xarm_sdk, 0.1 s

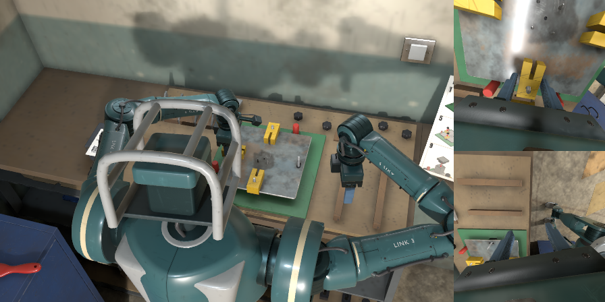R 365 -266 222, 0 0 -100, -97 -25 0, 64. L 539 103 71, 0 1 -100, -100 0 0, 48. Base. Camera -429 -300 1280, 60 26 -76, 30 -95 -9
right.set_servo_cartesian([365.4, -266.4, 221.7, 179.8, 0.2, -75.3])
right.set_gripper_position(497)
left.set_servo_cartesian([539.1, 103.5, 70.7, 180.0, 0.4, -90.0])
left.set_gripper_position(370)
base.move(0.0, 0.0, 0.0)

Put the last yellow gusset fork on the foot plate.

right.set_servo_cartesian([365.3, -266.4, 221.7, 179.8, 0.2, -75.3])
left.set_servo_cartesian([539.2, 103.9, 83.2, 180.0, 0.7, -89.7])
